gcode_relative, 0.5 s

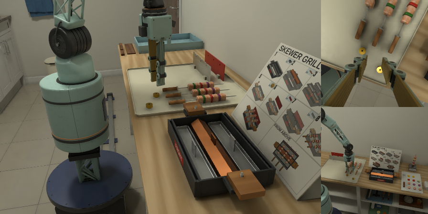R 371 -291 114, 0 0 -100, 23 -97 0, 44. Base. Camera 190 -1261 482, 17 88 -45, 98 -21 -3

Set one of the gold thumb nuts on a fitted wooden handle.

M100 (base) 1.1 43.4 0.0
